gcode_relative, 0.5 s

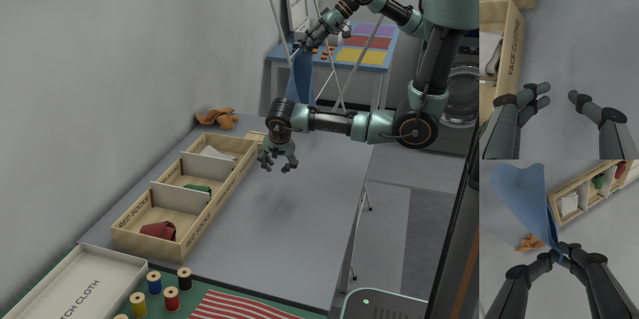R 465 -225 366, 63 32 -71, 15 84 51, 0, tips 0 -8 147, 12 4 148, -12 5 147. L 450 120 107, 15 -41 -90, -99 -3 -15, 25, tips 0 22 146, 12 -21 147, -12 -21 147. Base. Camera 126 1246 800, 32 -81 -50, -93 -36 -1

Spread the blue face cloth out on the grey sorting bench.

T1 G91 G1 X-7.1 Y61.2 Z3.4 A16.1 B8.0 C-1.7 S0.0
T2 G91 G1 X0.0 Y0.0 Z0.0 A0.0 B0.0 C0.0 S25.4
